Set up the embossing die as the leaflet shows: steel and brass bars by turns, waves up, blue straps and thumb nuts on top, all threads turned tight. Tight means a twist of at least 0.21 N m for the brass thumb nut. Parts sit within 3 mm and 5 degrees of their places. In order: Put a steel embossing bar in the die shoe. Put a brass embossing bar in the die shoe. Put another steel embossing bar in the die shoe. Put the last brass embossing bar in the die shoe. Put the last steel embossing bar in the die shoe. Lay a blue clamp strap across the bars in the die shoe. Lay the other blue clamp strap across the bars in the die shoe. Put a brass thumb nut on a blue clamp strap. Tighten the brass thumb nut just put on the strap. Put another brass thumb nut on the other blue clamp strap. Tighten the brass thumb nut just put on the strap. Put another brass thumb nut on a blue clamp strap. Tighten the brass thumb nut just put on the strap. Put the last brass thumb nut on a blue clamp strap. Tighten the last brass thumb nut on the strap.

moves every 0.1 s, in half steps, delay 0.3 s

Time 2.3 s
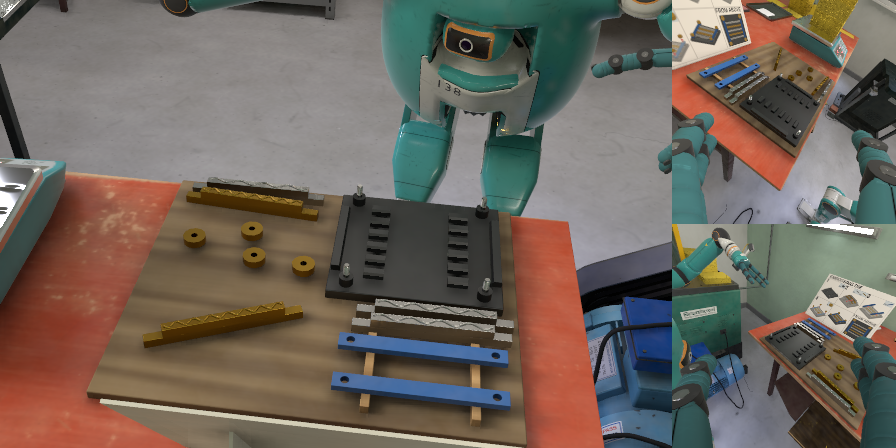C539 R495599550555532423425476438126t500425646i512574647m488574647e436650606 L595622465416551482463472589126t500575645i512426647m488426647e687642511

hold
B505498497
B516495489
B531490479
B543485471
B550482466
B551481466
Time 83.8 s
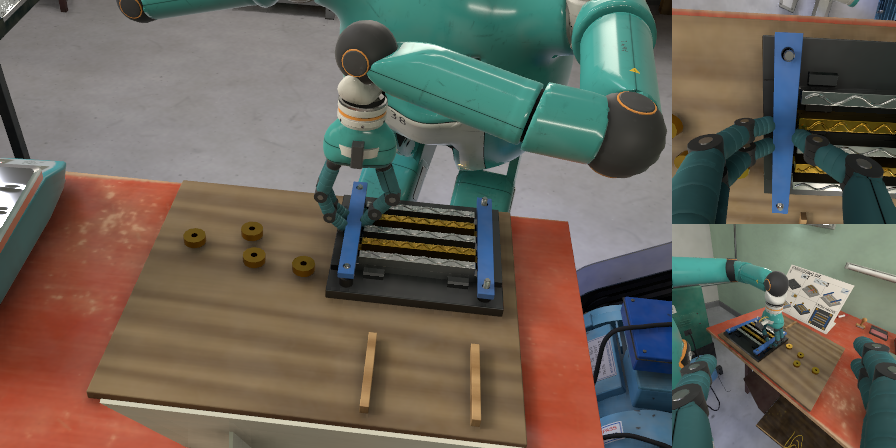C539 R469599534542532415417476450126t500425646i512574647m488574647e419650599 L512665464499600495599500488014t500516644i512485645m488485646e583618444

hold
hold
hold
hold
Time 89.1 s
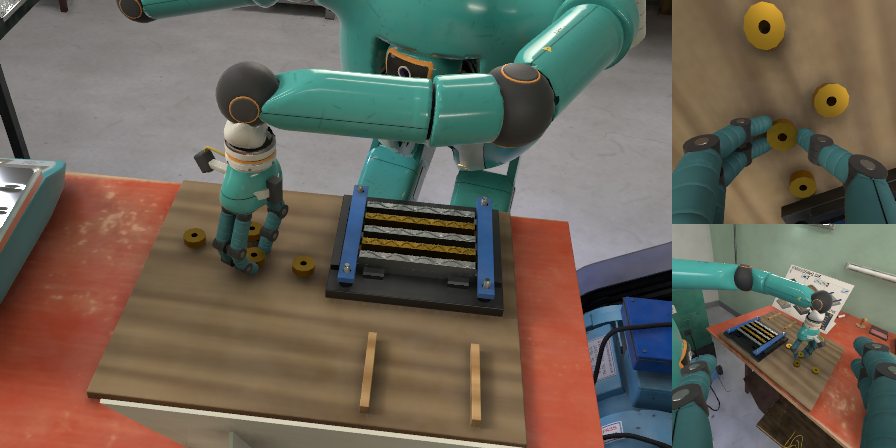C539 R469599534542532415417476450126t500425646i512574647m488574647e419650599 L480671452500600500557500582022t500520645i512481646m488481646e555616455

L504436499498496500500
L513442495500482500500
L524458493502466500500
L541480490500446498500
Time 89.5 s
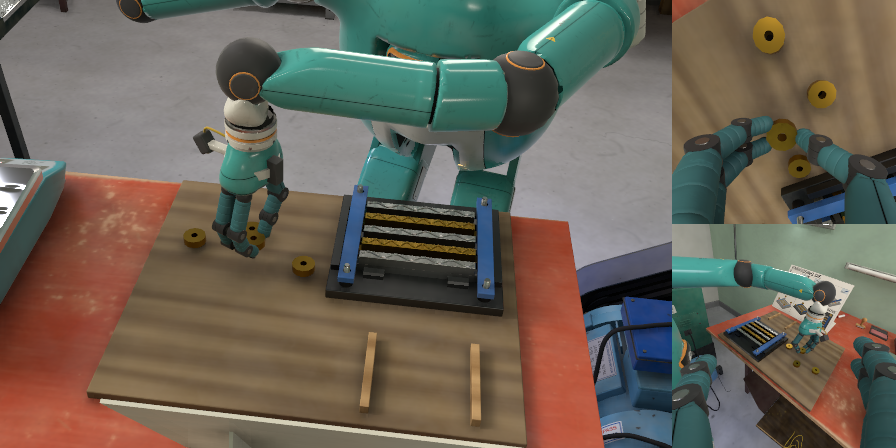C539 R469599534542532415417476450126t500425646i512574647m488574647e419650599 L480662452499600499557501582020t500519644i512482646m488481646e555612455

L556492487500428498500
L564500485500416500500
L571500482500408500500
L571500482502406498500
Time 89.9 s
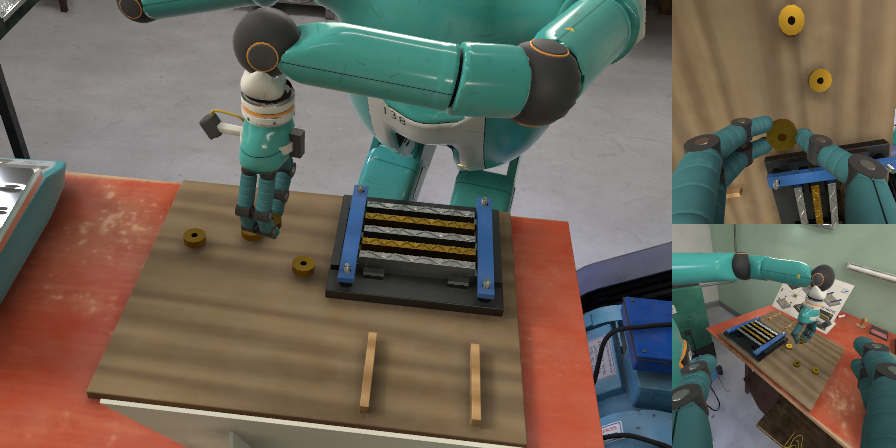C539 R469599534542532415417476450126t500425646i512574647m488574647e419650599 L487655450500600499528501596020t500519644i512482646m488481646e559607453

L571500482502404498500
L571500484500406498500
L573500484500404498500
L571500482500404498500
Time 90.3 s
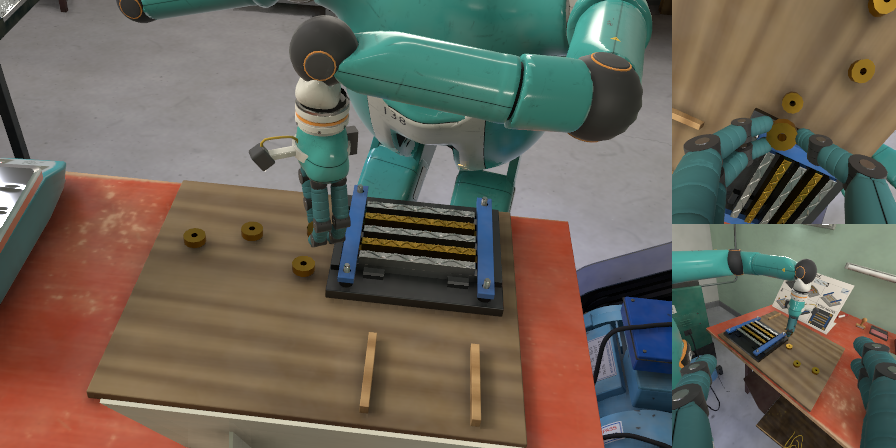C539 R469599534542532415417476450126t500425646i512574647m488574647e419650599 L502655446500600500460500592020t500519644i512482646m488481646e574608447

L571498482500404500500e571488494
L571500482500404500500e572486498
L573500482502406498500
L571500482502406498500
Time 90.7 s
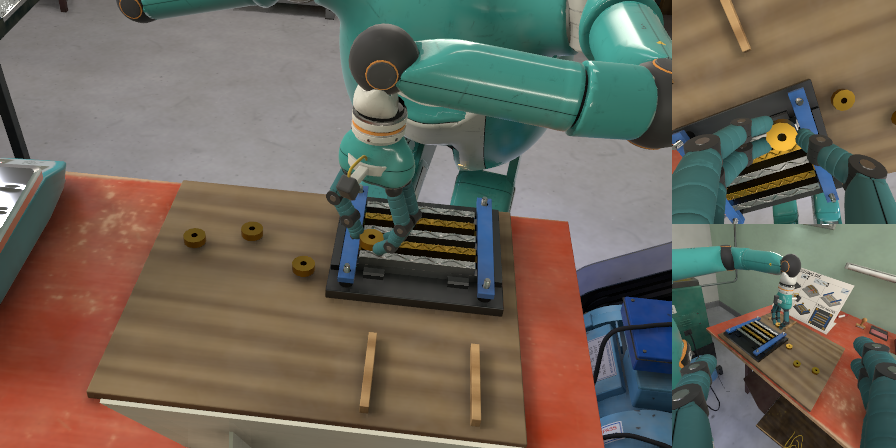C539 R469599534542532415417476450126t500425646i512574647m488574647e419650599 L518655442500600500409500542020t500519644i512482646m488481646e590607443

L571504484500406498500
L571504484500404498500
L569506483500408498500
L560510486500420500500
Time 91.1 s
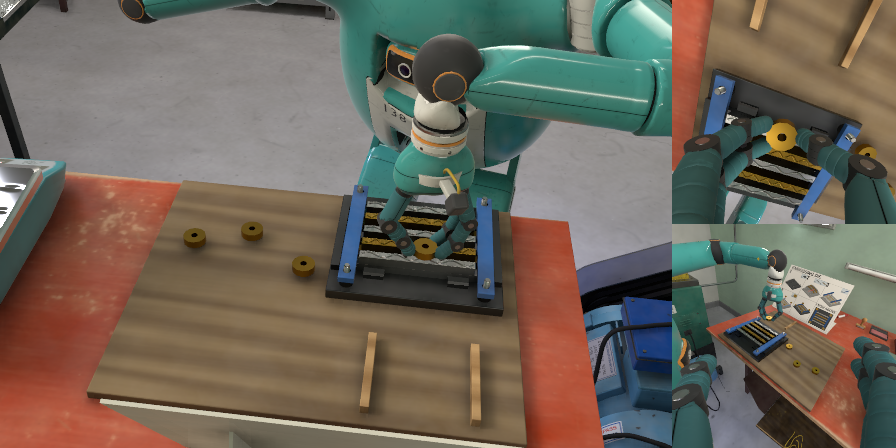C539 R469599534542532415417476450126t500425646i512574647m488574647e420650599 L534655439500600500404500472020t500519644i512482646m488481646e606605444

L549510488500432500500
L535508491500452498500
Re498500500 L522506494500472498500e517492508
L509504498
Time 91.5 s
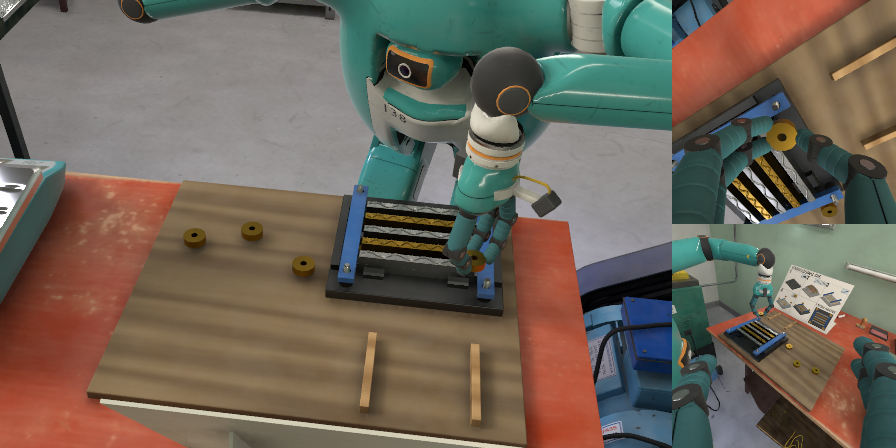C539 R469599534542532415417476450126t500425646i512574647m488574647e419650599 L548657435499600500440500420020t500519644i512482646m488481646e621605446

L502500500500498500500
hold
hold
hold
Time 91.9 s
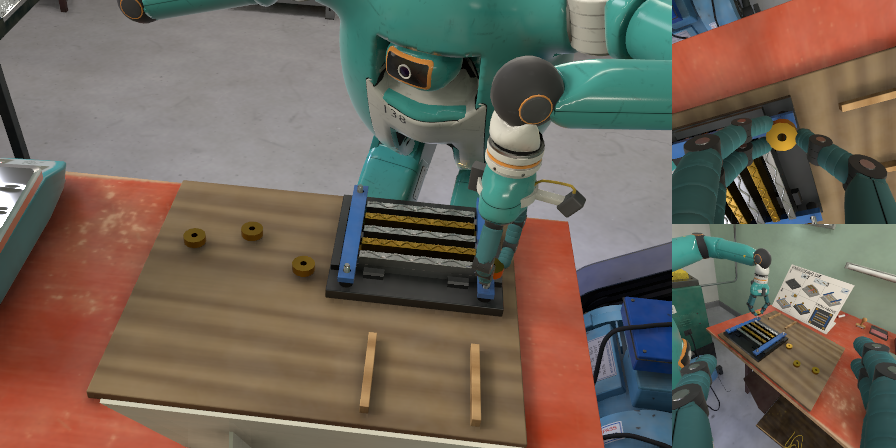C539 R469599534542532415417476450126t500425646i512574647m488574647e419650599 L552658434500600500456500410020t500519644i512482646m488481646e625604448

L498504500
L498508500
L498510500
L498510500
L500512500
L500512500
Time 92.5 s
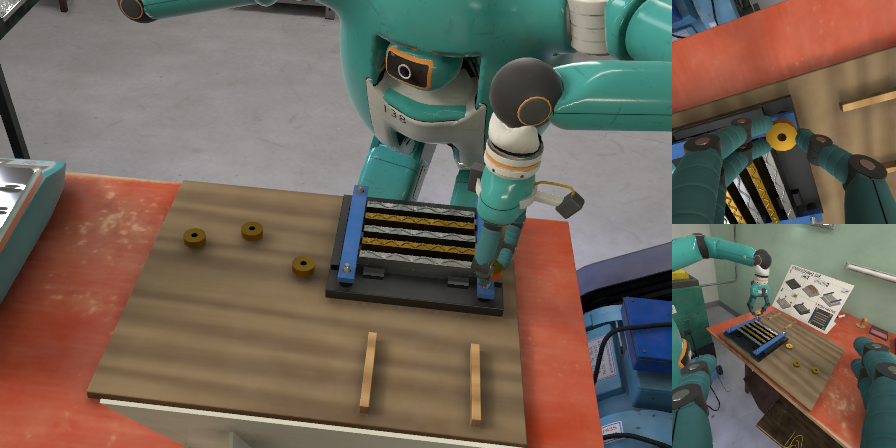C539 R469599534542532415417476450126t500425646i512574647m488574647e419650599 L552659434500600500456500410020t500519644i512482646m488481646e625604448

L500510500
L500508500
hold
hold
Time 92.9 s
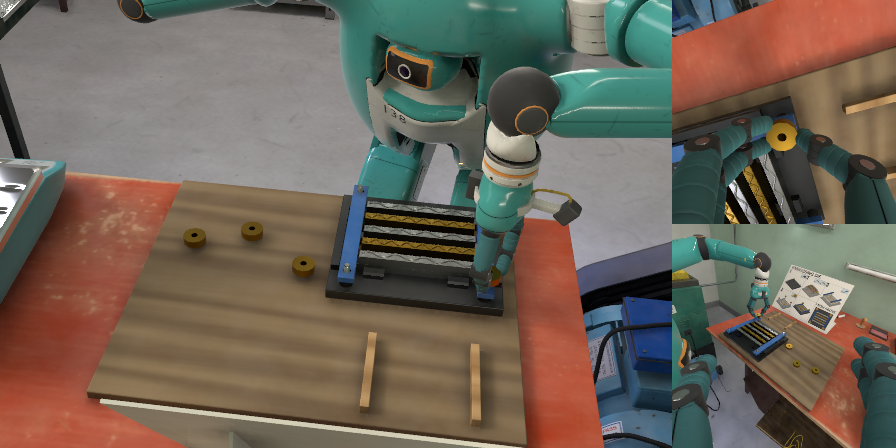C539 R469599534542532415417476450126t500425646i512574647m488574647e419650599 L552661434500600500456500410020t500519644i512482646m488481646e625605448

L498504502500548500500
L498504502500596502500
L498502502500614502500
L497502504500618500500e498504498
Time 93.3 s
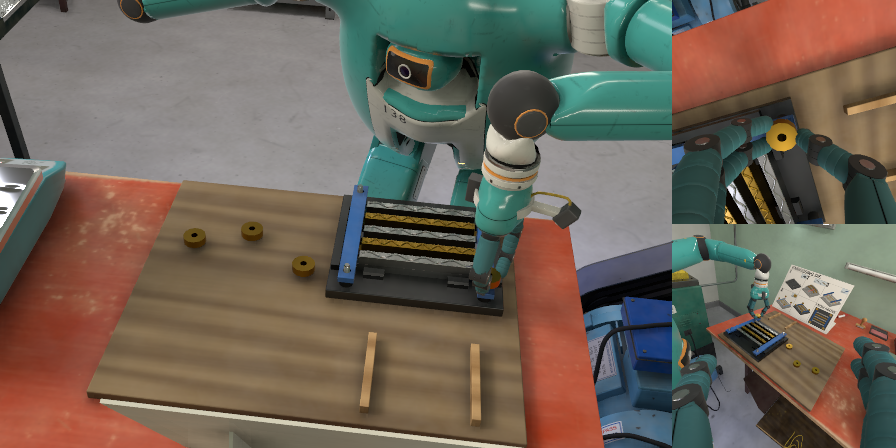C539 R469599534542532415417476450126t500425646i512574647m488574647e419650599 L552662434500600500452500413020t500519644i512482646m488482646e625606448

L497504504500618500500
L497502504500618502500t500492498i500508498
L499502504500618502500e502504500
L499504504500618500500
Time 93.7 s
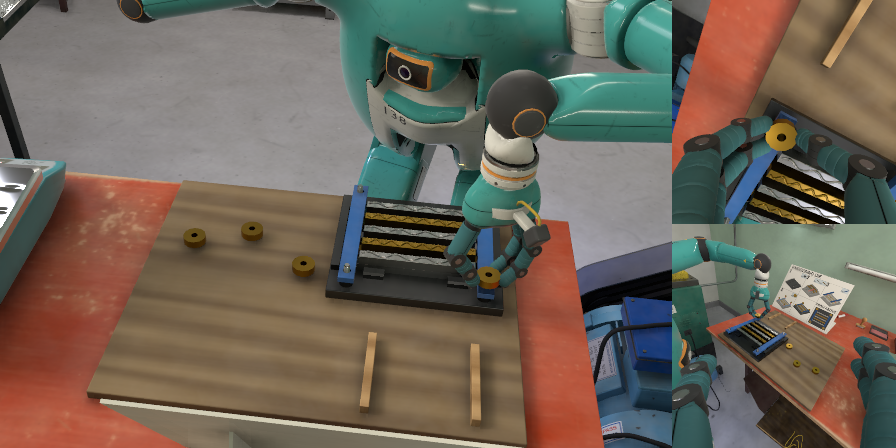C539 R469599534542532415417476450126t500425646i512574647m488574647e419650599 L551662435500600500402500478020t500518644i512481646m488482646e625607447

L499504504500618500500
L499504504502618502500
L500504502502618502500e502504500
L502504502500616500500
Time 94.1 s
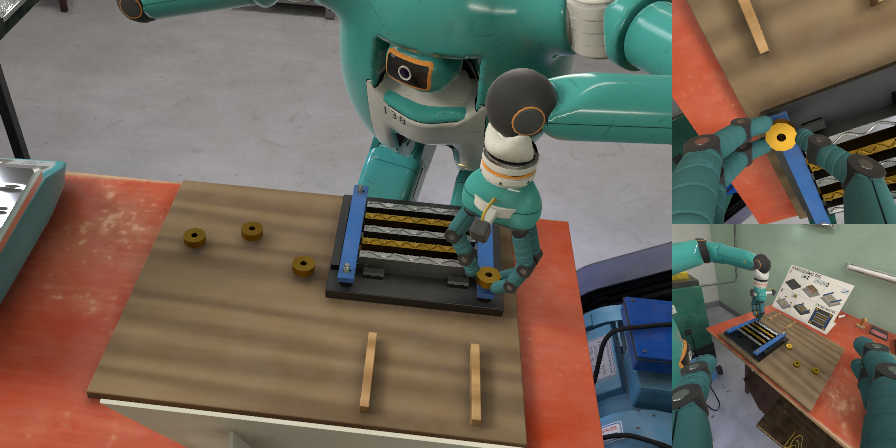C539 R469599534542532415417476450126t500425646i512574647m488574647e419650598 L552662435501600500421501561020t500518645i512481646m488481646e625608447

L502502502500616500500
L500504502500616500500
L500504502502618500500e502500500
L502504502502618500500
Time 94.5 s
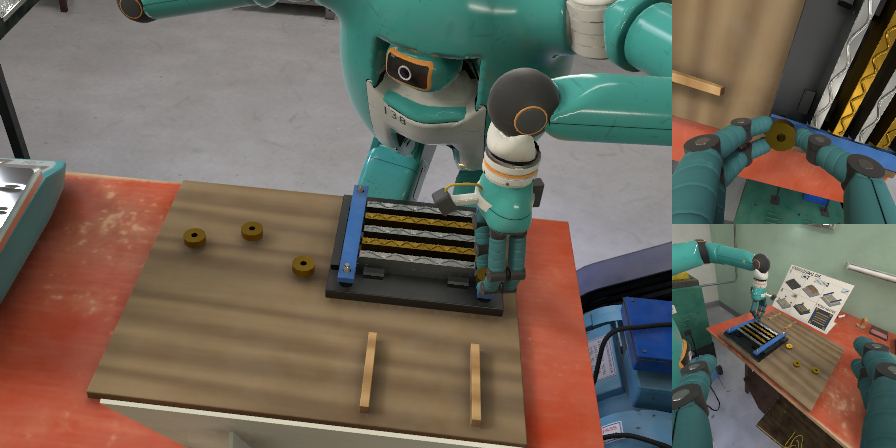C539 R469599534542532415417476450126t500425646i512574647m488574647e419650599 L552662435500600499496501600020t500518645i512481646m488481646e626609447

L500504502500618500500
L500502502500610500500t500495498i500506498m500507498
L500500502502568500500t500498499i500502499m500502499
L498496502502518500500t500501500i500499500m500499500
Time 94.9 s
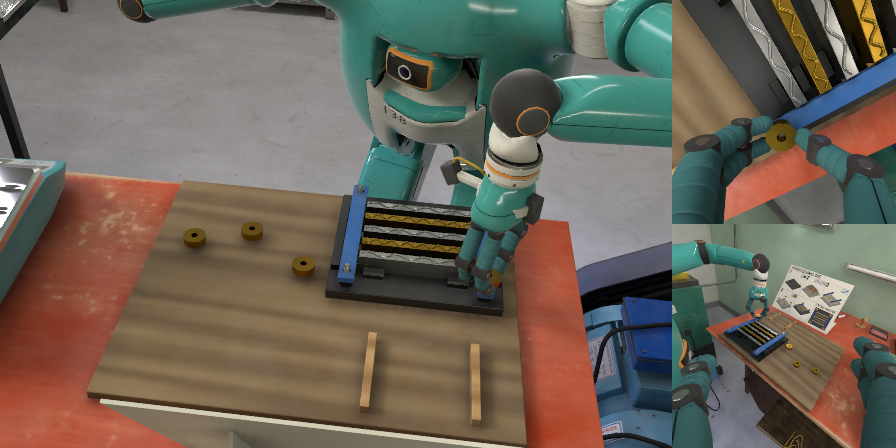C539 R469599534542532415417476450126t500425646i512574647m488574647e419650599 L553662435500600499574500567020t500518645i512481646m488481646e626610447

L498492502500460500500t500502500i500497500m500498500
L497490504500414500500t500503500i500496500m500496500
L500492502500394498500t500503500i500495500m500496500e498490500
L500498500500390498500t500505500m500495500e498488500
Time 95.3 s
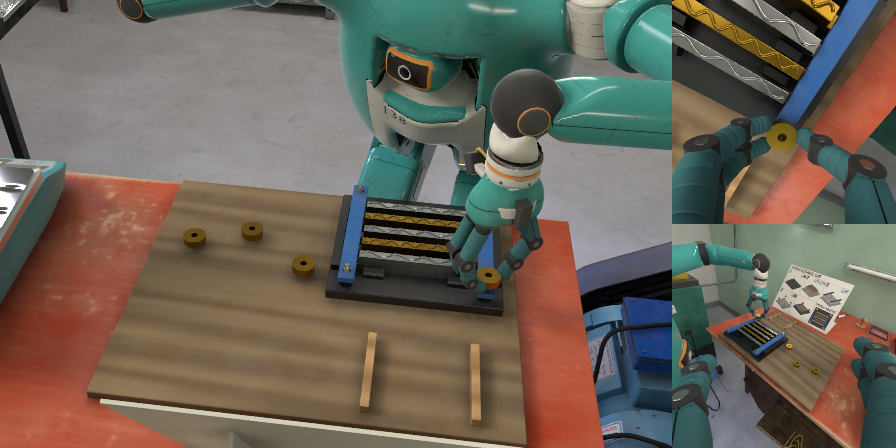C539 R469599534542532415417476450126t500425646i512574647m488574647e419650599 L552662435500600500593500538023t500520645i512481646m488480646e626611447

L498500500500390500500i500497500m500497500
L498498500500390500500
L498498500500390500500
L498502502500390500500e500488502
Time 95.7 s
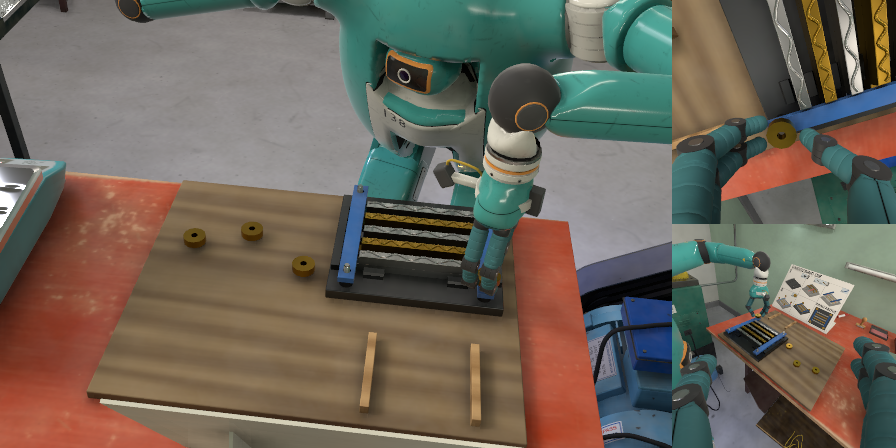C539 R469599534542532415417476450126t500425646i512574647m488574647e418650599 L552661435500600500539500592032t500525645i512476646m488475646e626609447

L498502500500390500500
L500500500500390500500
L500502500500392498500
L498498498500392500500
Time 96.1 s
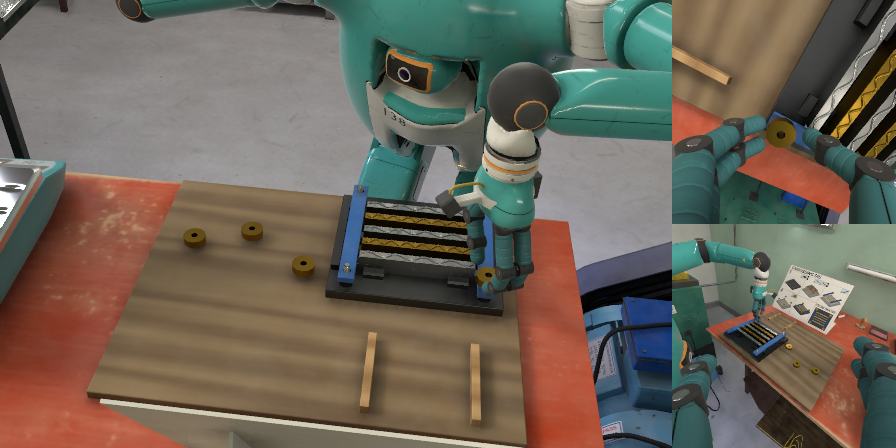C539 R469599534542532415417476450126t500425646i512574647m488574647e419650598 L552660435500600500457500590035t500526645i512475646m488475646e625608447

L498500498500390500500
L500500498500390500500e500492500
L500500500500392498500
L502500500500390500500
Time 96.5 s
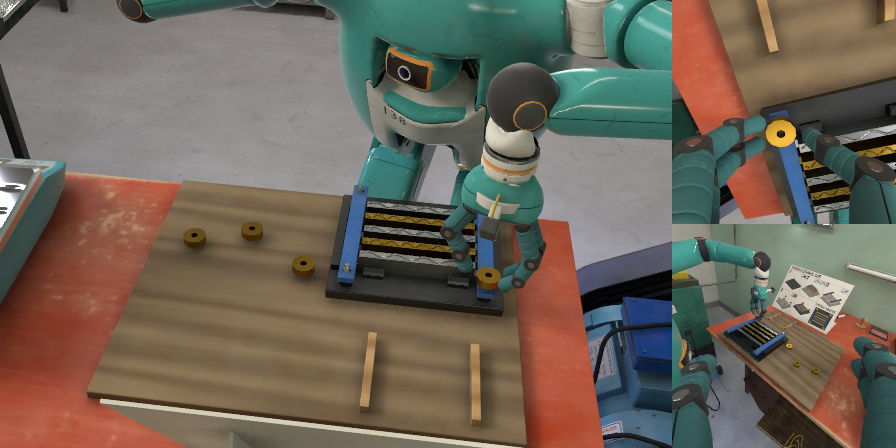C539 R469599534542532415417476450126t500425646i512574647m488574647e419650599 L551660435500600500405500530035t500526645i512475646m488475646e625607447

L500500498500390500500e501488504
L500500498500390500500
L500500500500390500500
L502500500500390500500
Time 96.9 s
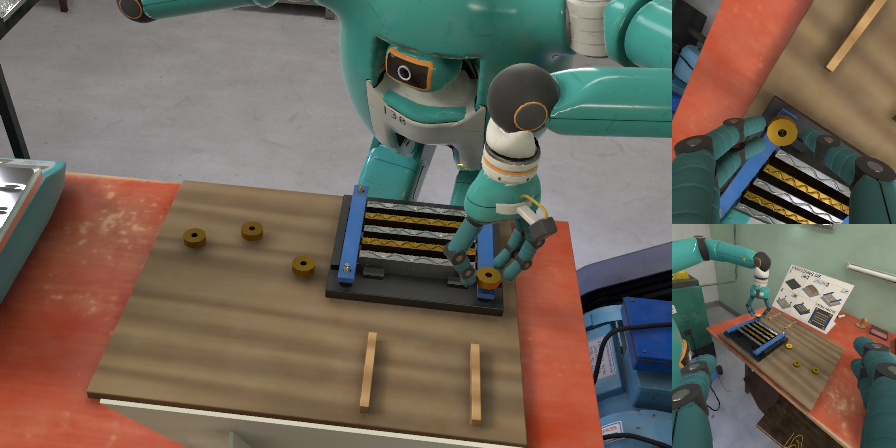C539 R469599534542532415417476450126t500425646i512574647m488574647e419650599 L552660435500600500413500450035t500526645i512475646m488475646e625606448

L502500498500390498500
L502500498502390498500
L502500500500390500500e500490502
L502500500500390500500
